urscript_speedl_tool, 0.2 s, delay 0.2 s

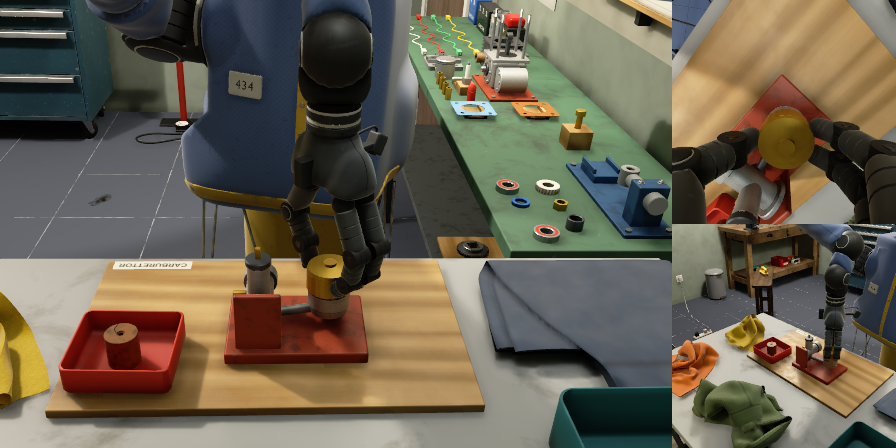R 6 460 709, 0 100 -1, 67 0 -74, 46, tips 0 -34 176, 15 34 178, -15 34 178. Camera 563, 2 49 87, 100 -3 0

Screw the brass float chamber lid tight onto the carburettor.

speedl(in_tool([-0.003, 0.000, -0.018, 0.04, 0.00, -0.23]), a=5)
rq_move(164)
set_thumb([0.000, -0.016, 0.001])
set_index([0.000, 0.017, 0.001])
set_middle([0.000, 0.017, 0.000])
